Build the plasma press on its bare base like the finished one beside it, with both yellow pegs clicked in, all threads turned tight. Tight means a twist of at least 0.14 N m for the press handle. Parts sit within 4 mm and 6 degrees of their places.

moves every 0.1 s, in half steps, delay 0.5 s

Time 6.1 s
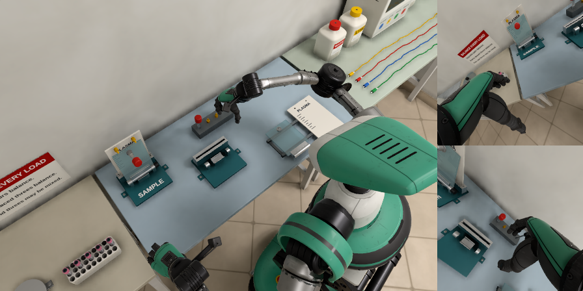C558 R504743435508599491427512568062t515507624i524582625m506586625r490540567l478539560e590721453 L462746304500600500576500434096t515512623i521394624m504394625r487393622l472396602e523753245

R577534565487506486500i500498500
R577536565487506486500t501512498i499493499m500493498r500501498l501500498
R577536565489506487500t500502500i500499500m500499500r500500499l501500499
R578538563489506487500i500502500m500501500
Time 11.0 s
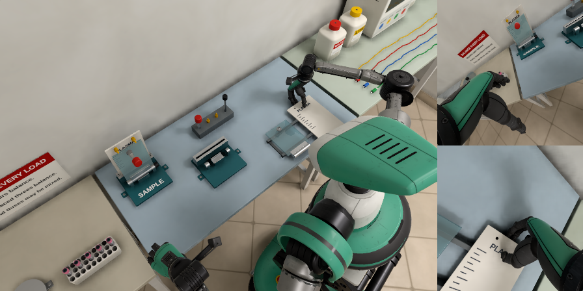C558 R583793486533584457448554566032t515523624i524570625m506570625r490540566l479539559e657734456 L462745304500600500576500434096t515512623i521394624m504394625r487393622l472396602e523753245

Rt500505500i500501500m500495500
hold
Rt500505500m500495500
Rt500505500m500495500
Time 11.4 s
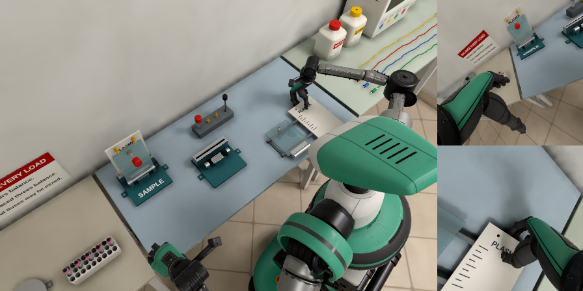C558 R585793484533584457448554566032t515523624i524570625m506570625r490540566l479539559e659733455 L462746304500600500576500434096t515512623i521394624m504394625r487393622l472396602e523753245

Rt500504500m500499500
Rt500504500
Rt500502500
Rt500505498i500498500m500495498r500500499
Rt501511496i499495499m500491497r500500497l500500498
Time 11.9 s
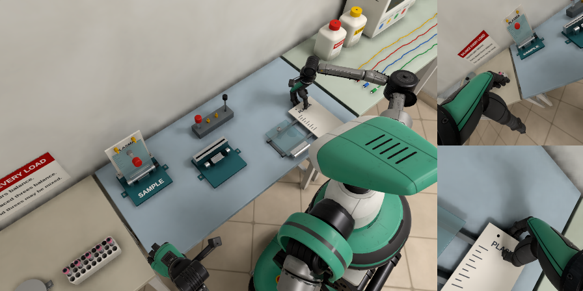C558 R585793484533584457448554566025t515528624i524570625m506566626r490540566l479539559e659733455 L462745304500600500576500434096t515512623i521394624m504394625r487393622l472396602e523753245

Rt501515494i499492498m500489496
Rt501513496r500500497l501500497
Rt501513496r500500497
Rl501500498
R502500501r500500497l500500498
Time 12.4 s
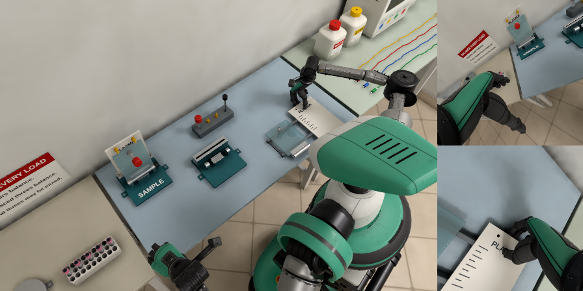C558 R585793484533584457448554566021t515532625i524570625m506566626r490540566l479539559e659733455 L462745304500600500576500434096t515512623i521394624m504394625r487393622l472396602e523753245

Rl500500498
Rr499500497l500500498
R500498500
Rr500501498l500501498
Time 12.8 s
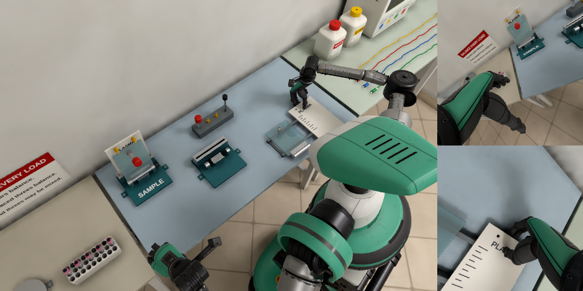C558 R585793484534584457448555566015t515535623i523567624m507563625r491540562l480539556e659733455 L462746304500600500576500435096t515512623i521394624m504394625r487393622l472396602e523753245

R498492504
R495482509
R496466507r499501499l500501499
R503450499
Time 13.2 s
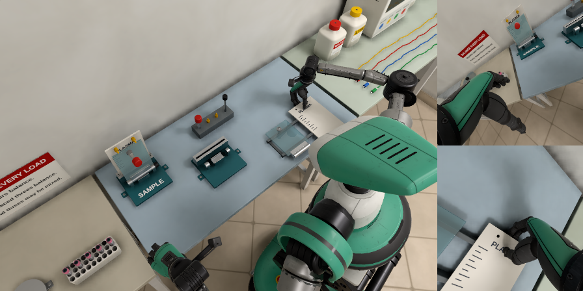C558 R585793484534583456448555566015t515535623i523567624m507563625r490540559l479539554e659733455 L462745304500600500576500435096t515512623i521394624m504394625r487393622l472396602e523753245

R510438489i500496500m499492497r499501499
R513436484m499491497r500502499l500501500
R515438481t501507498m499491496
R517440477i500498499
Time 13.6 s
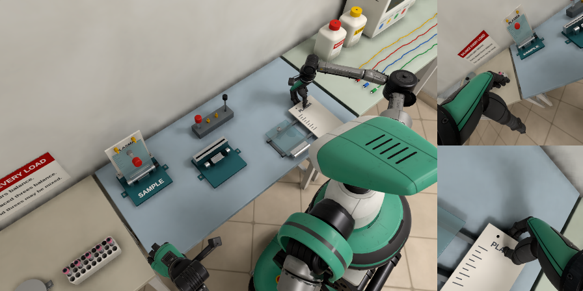C558 R585792485534583457448555566014t515535623i523566624m507562625r491541557l479540552e658733455 L462745304500600500576500434096t515512623i521394624m504394625r487393622l472396602e523753245

R520442474t501507498m499491496
R522444471t501508498i500498500
R526448468m500492497
R527452465t501509497
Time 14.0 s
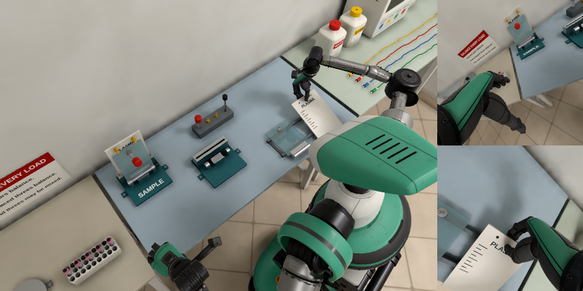C558 R586779483533584457448554566005t516541622i523562624m506560625r490542556l478541551e661730454 L462745304500600500576500435096t515512623i521394624m504394625r487393622l472396602e523753245

R526458468t501510497i500498500m500491497
R521466473
R515478481t501510496i500498499m499490496
R506490492t501512496i499497499m499490496
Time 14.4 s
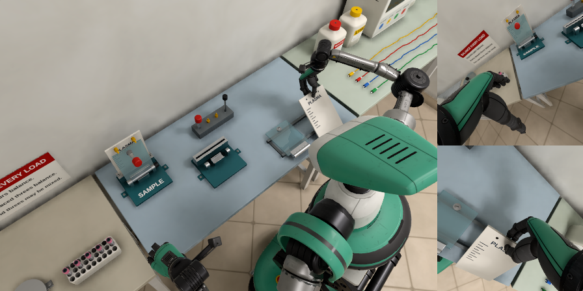C558 R590767478533584457448554566003t515541622i523560623m506558624r490543556l478542551e665727452 L462745304500600500576500434096t515512623i521394624m504394625r487393622l472396602e523753245

R501496498
hold
hold
R500486500506500505500t502517493i500495499m499488495
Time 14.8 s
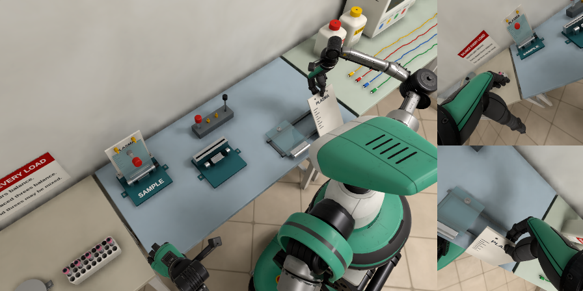C558 R596758471533584457448554566002t515541623i523559624m507558625r490543556l478542551e670724448 L462745304500600500576500434096t515512623i521394624m504394625r487393622l472396602e523753245

R501470498517502511500i500495498
R502458496523502517500t502518492i499494498m499487494
R503454495526500520500i499494498
R505450496527500521500
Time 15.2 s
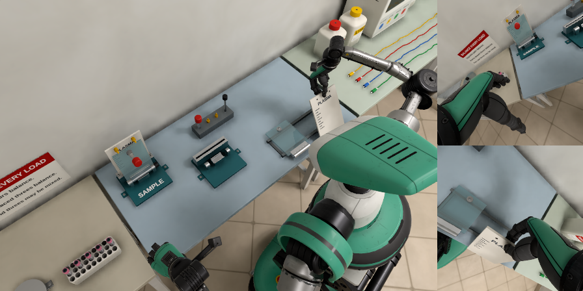C558 R597757469533584457448554566002t516541624i522558624m506557625r490543556l478542551e671724448 L462745304500600500576500434096t515512623i521394624m504394625r487393622l472396602e523753245

R505450496529500522500e536496462
R503450495528500524500e534502461
R500450496526500523500
R489450492522500518500t499518492i499493497m500490495
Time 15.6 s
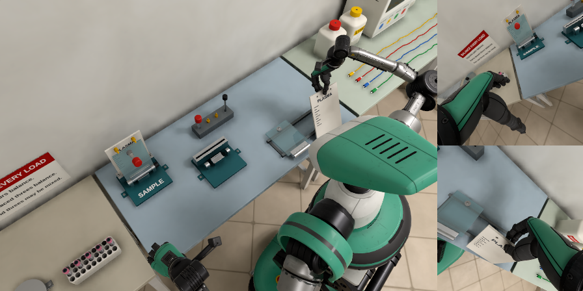C558 R596752469527590466445543571001t516541624i523558624m506556625r490543556l478542551e675722444 L462745304500600500576500434096t515512623i521394624m504394625r487393622l472396602e523753245

R470448484518500514500
R440456476510500507500
R417464468
R403472465
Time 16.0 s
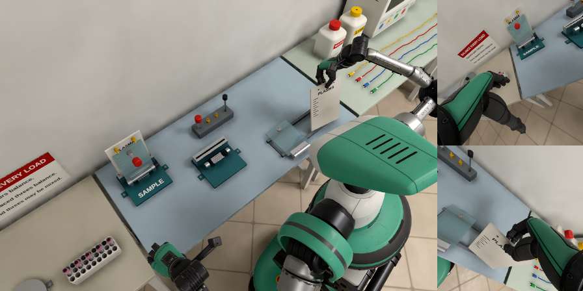C558 R597742469511599487439517578001t517541623i523559624m506555625r490543556l478542551e683721436 L462745304500600500576500435096t515512623i521394624m504394625r487393622l472396602e524753245

R401478464
R402482462
R403482461e372496551
R401486460e381482533
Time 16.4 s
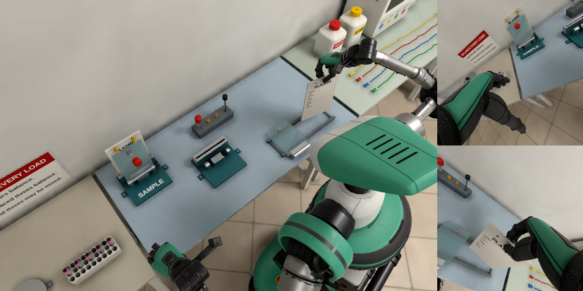C558 R590731466500600500439500579001t517541624i523559624m507555625r490543556l478542551e680722439 L462745304500600500576500435096t515512623i521394624m504394625r487393622l472396602e523753245

R401490460e400466518
R401492460t498518492e411452506
R403490461e420444497
R403494461e420448490
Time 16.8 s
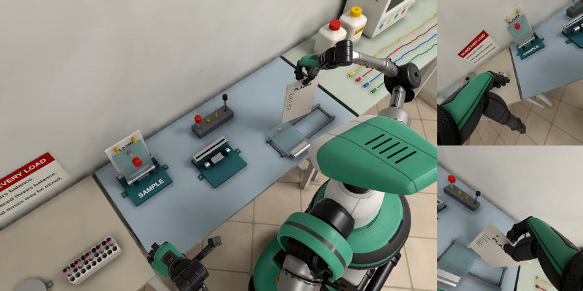C558 R569727459500600500439500579001t517541624i523559624m507555625r490543556l478542551e654724458 L462745304500600500576500434096t515512623i521394624m504394625r487393622l472396602e523753245

R403496461e419454482 Le501498498
R402496463e420456476
R402500462
R402500462501498503500
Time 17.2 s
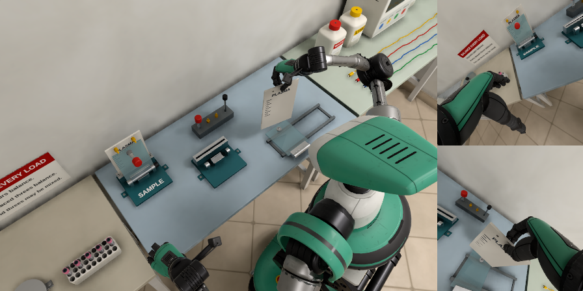C558 R547724450501600500439501579001t517541624i523559624m507555625r490543556l478542551e630717462 L462745304500600500576500435096t515512623i521394624m504394625r487393622l472396602e523753245

R403504461t497518493m498491496
R403504461
R402508463
R406512464
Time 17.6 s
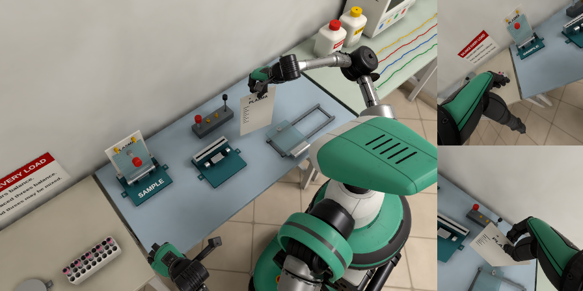C558 R526724442501600500439501579001t517541624i523558624m507555625r490543556l478542551e612706458 L462746304500600500576500435096t515512623i521394624m504394625r487393622l472396602e524753244

R414516466
R434518475
R455516483
R477508492
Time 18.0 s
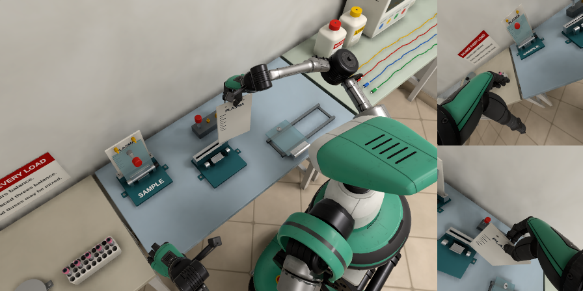C558 R504724433501600500438500579001t516541624i523558624m506555625r490543556l478542551e592703450 L462745304500600500576500435096t515512623i521394624m504394625r487393622l472396602e524753244

R495502497
hold
hold
hold
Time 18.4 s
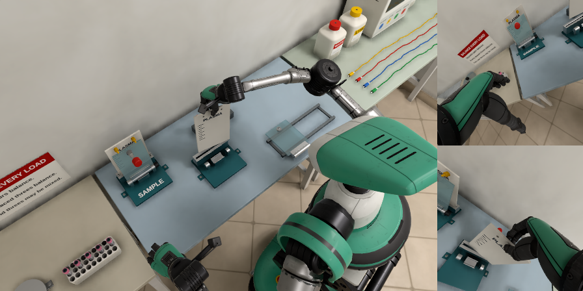C558 R486728426501600500438500579001t516541624i523558624m506555625r490543556l478542551e577703439 L462746304500600500576500435096t515512623i521394624m504394625r487393622l472396602e524753244

hold
R496502495504488497500t497517492i499492497
R489506490507476495500
R488508489507476495500
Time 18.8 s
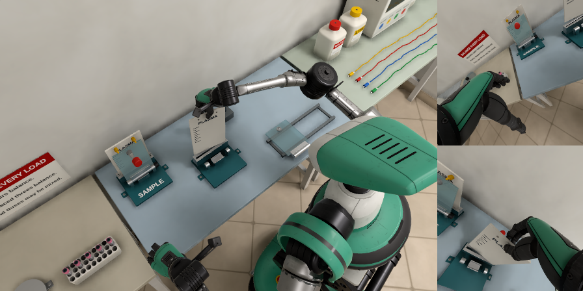C558 R483729425500600500438500578001t516541624i523559624m506555625r490543556l478542551e575703437 L462746304500600500576500434096t515512623i521394624m504394625r487393622l472396602e524753244

R491506491506480497500
hold
R501498498
R500496500500500500500
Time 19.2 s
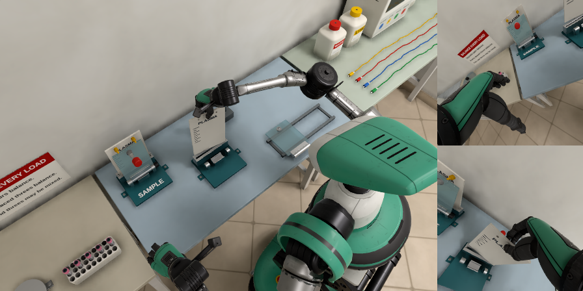C558 R483730425501600501435500576001t516541624i523558624m505555625r490543556l478542551e575703437 L462746304500600500576500435096t515512623i521394624m504394625r487393622l472396602e524753244

hold
R501498498
hold
R503498499504504500500
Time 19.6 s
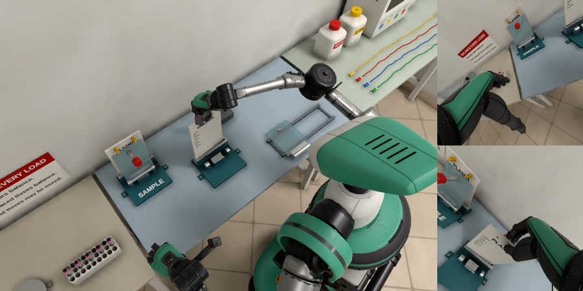C558 R481732423503600506425498566001t515541624i523558624m505555625r490543556l478542551e575704436 L462746304500600500576500435096t515512623i521394624m504394625r487393622l472396602e524753244

R505496498508508502500
R504496497506506501500
hold
hold
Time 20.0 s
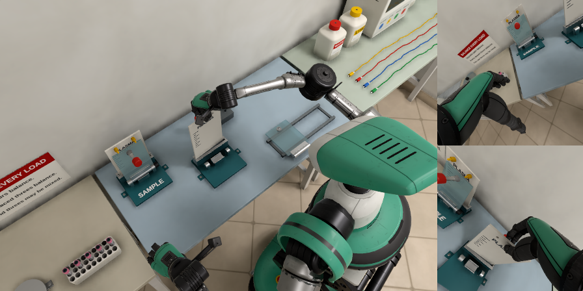C558 R480731423503600506425498566001t515541624i523558624m505555625r490543556l478542551e574704436 L462746304500600500576500435096t515512623i521394624m504394625r487393622l472396602e524753244

hold
R502500501500502500500
R504504502500504500500
R502506501
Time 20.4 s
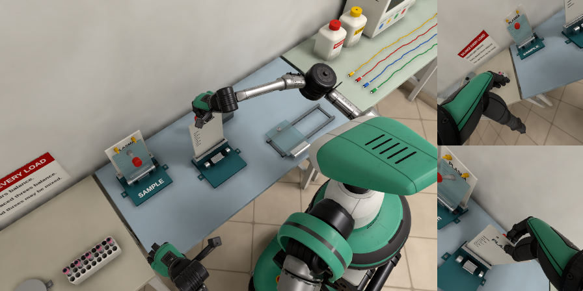C558 R481731423503599510428495569001t515541624i523558624m505555625r490543556l478542551e574703435 L462746304500600500576500435096t515512623i521394624m504394625r487393622l472396602e524753244

R502508501
R501508498503500499500
R501508498
R501506498500500500500
